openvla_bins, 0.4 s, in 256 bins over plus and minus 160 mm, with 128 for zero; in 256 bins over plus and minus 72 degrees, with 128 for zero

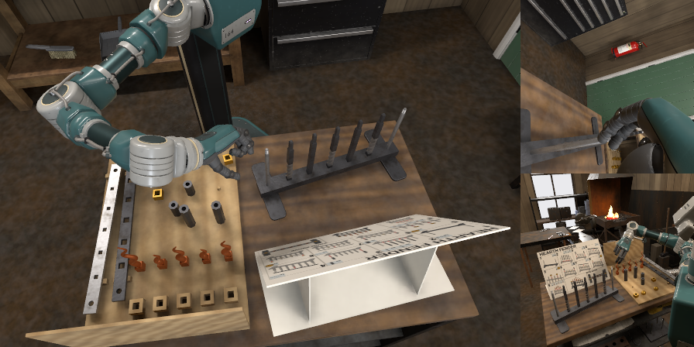R -41 -27 746, 57 45 69, 36 -89 29, 45, tips 15 13 125, 24 73 126, 6 74 126, -10 40 66, -22 39 60. Base. Camera 823, -4 -53 -85

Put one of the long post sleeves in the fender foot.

99 162 139 140 121 171 100 128 130 128 128 127 128 128 127 128 127 128 128 129 128 128 128 128 128
